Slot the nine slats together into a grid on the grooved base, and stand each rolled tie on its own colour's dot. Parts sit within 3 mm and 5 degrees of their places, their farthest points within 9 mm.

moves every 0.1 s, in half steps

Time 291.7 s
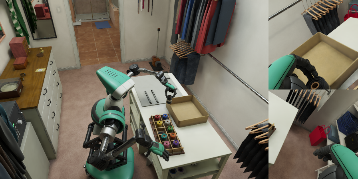C536 R534749422500600500600500499096t515488623i521606624m504606625r487607622l472604602e446756417 L579768583498597476400500507036t515480625i523430625m507429625r490460565l479461558e501743660

L462500389499530499500e539486468
L461498387497530500500e542486463
L461498387499528501500e545482454
L461498387500526500500
L461502387500526500500
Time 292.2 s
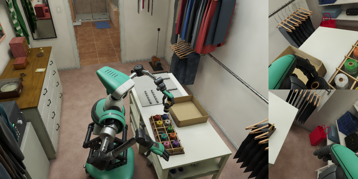C536 R534749422500600500600500499096t515488623i521606624m504606625r487607622l472604602e446756417 L569768554492597477405500532036t515480625i523430625m507429625r490460565l479461558e513739649

L461508387500526500500
L462512389499524501500e546492432
L463522393497522500500e540496434
L464534400499520499500e536498433
L471544416499518499500
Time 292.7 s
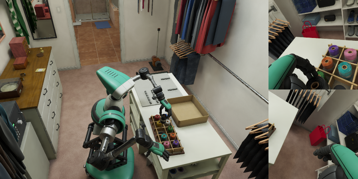C536 R534749422500600500600500499096t515488623i521606624m504606625r487607622l472604602e446756417 L559773526488597480414500551036t515480625i523430625m507429625r490460565l479461558e524737632

L479548441499514499500
L488546465500508500500
L494538484500506500500
L497530494
L499522499497502500500
